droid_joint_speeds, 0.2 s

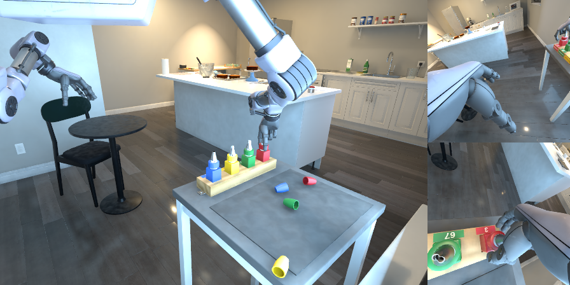R joints -16 41 87 36 -50 14, 336 -533 948, -24 6 -97, 94 -22 -25, 59, tips 15 10 124, 24 84 125, 5 84 126, -11 40 66, -27 38 59. L joints 9 12 114 49 -95 -16, 460 195 1146, -18 -26 -95, -77 64 -3, 96, tips 15 12 123, 26 -105 124, 5 -106 125, -16 -106 122, -40 -102 103. Torso joints 713. Base. Camera -582 -147 1347, 92 -17 -37, -18 -98 1

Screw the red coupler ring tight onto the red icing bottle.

[-0.11, 0.30, -0.03, 1.25, 0.36, -1.83, 0.38, 0.000, 0.000, 0.000, 0.000, 0.000, 0.000, 0.000, 0.000, 0.000, 0.000, 0.000, 0.000, 0.000, 0.000, 0.000, 0.00, 0.01, 0.00, 0.01, 0.00, 0.00, 0.00, 0.000, 0.000, 0.000, 0.000, 0.000, 0.000, 0.000, 0.000, 0.000, 0.000, 0.000, 0.000, 0.000, 0.000, 0.000, 0.000, 0.000, 0.000, 0.00]
